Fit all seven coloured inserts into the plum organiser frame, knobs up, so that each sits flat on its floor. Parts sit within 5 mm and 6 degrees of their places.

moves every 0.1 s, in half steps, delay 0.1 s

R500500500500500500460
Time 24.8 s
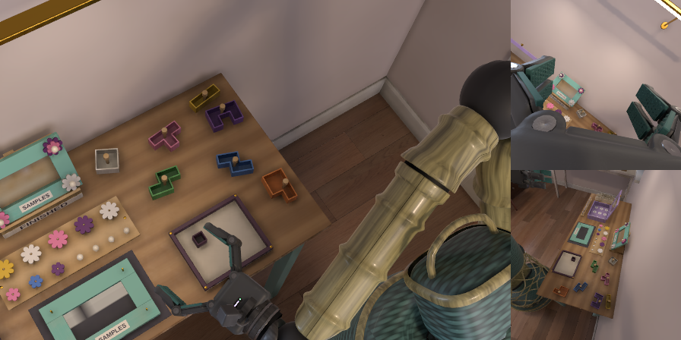C565 R494764332422508563558470576112e607707380

R496508509498500499460
R488520525497498498460
R476534549493498495473
R468548568490496493500
R463558579487494491500
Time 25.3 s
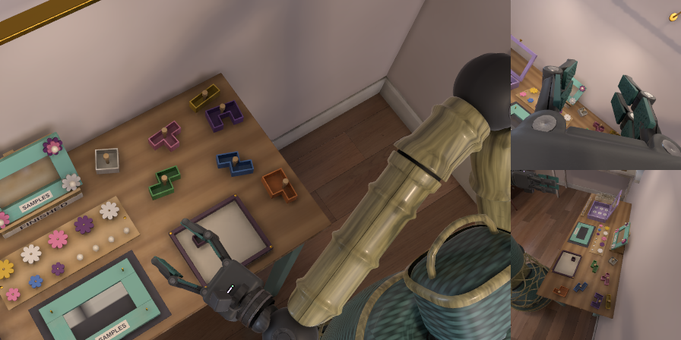C565 R490770339422512561557472577065e606710385

R460562584485494490500
R460562587485494490500
R459562586483494489500
R460560584485494487500
R460562584485494487500
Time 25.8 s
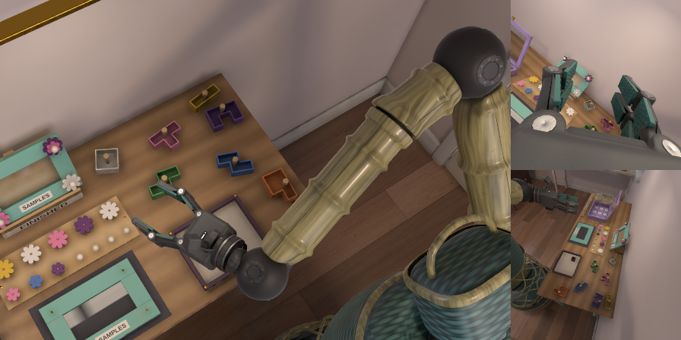C565 R479787362421528554550478584065e605724406

R461562585485494487500
R461562585483494486500
R459562586483492486500
R460560584486492485500
R461564582486494485500
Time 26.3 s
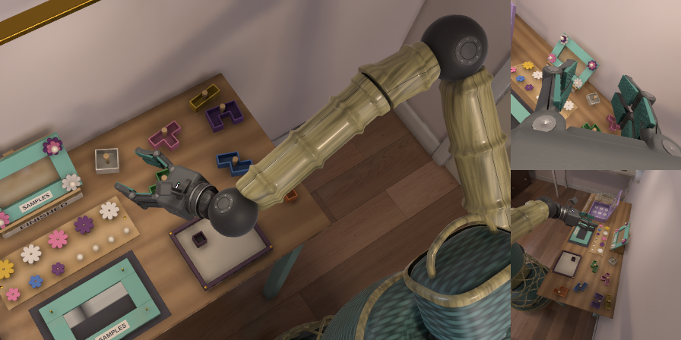C565 R468803385423545544542485589065e607740424

R459566581486494485500
R459568581486494485500
R463570579486494485500
R465574573486494485500
R465578568487494487500
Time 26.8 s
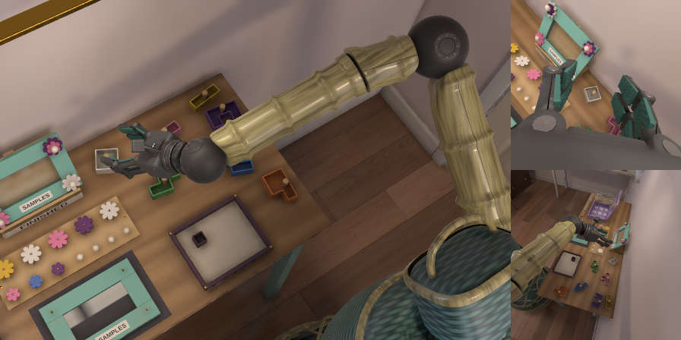C565 R457822406428561533536492593065e605755435

R467582562487494487500
R471588560489494485500
R476592549490494486500
R480596537491496489500
R486586524493496493500
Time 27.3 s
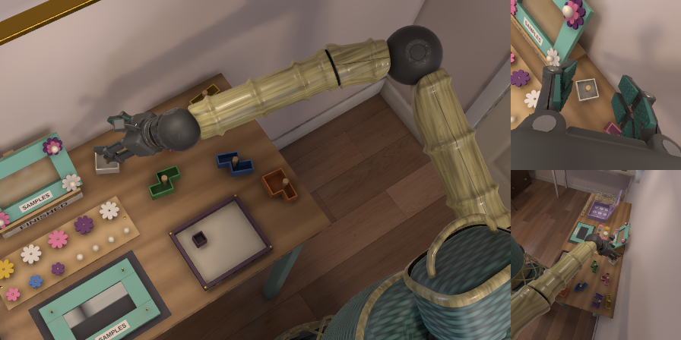C565 R449846422435573521530498595065e599771440

R494566513496498495500
R499536504
R501512498
hold
R500500500
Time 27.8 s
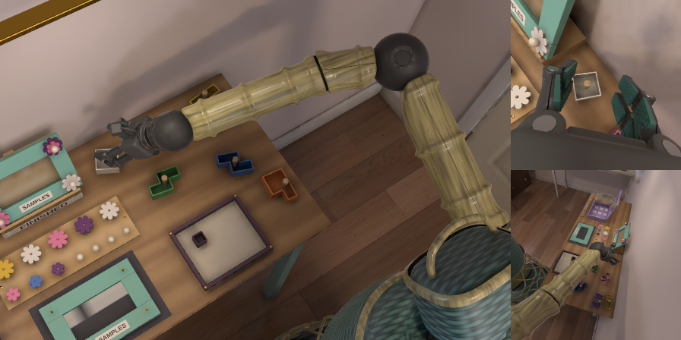C565 R448858424437576519528500596065e596780442

R500500500500500500465
hold
hold
hold
hold
